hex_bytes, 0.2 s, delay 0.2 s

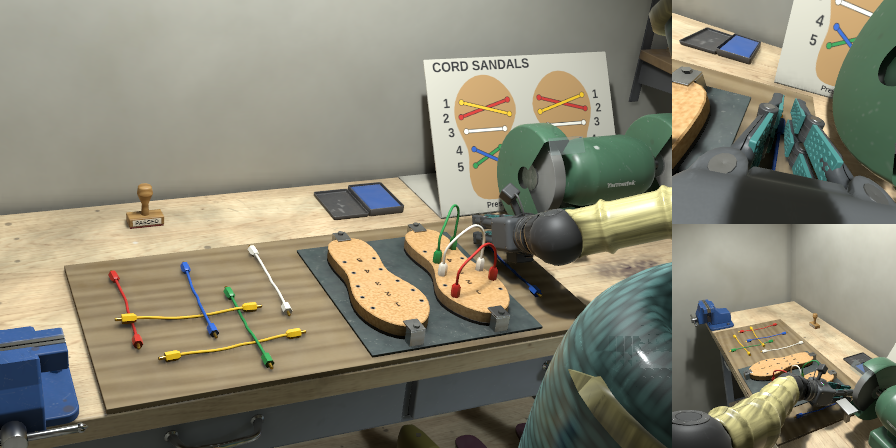R 331 763 1511, -30 41 86, 94 0 33, 13. Camera 1652, 4 46 89, 100 -8 0

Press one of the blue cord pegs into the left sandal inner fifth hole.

9097D2777804722803FFF
